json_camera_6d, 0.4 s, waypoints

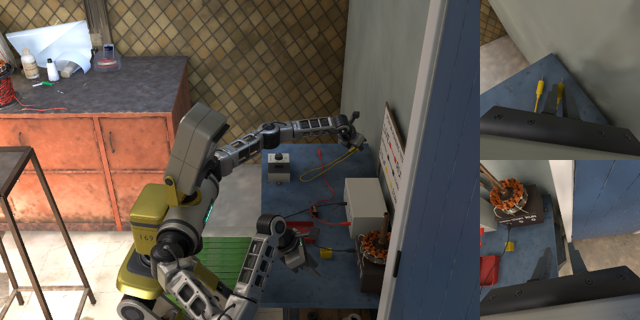R 206 304 1506, 60 64 48, 4 57 -82, 31. L 494 -54 2251, 50 40 76, 63 43 -65, 11. Base. Camera 2090, -4 -82 -57
{"right": {"position": [0.206, 0.304, 1.506], "rotation": [0.797, -0.513, -0.318, 0.044, 0.575, -0.817], "gripper": 0.031}, "left": {"position": [0.494, -0.054, 2.251], "rotation": [0.588, -0.808, 0.040, 0.633, 0.428, -0.645], "gripper": 0.011}, "base": [0.000, 0.000, 0.000]}

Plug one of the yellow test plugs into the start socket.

{"right": {"position": [0.206, 0.304, 1.505], "rotation": [0.797, -0.513, -0.318, 0.044, 0.575, -0.817], "gripper": 0.031}, "left": {"position": [0.486, -0.127, 2.189], "rotation": [0.623, -0.782, 0.003, 0.573, 0.454, -0.682], "gripper": 0.000}, "base": [0.000, 0.000, 0.000]}
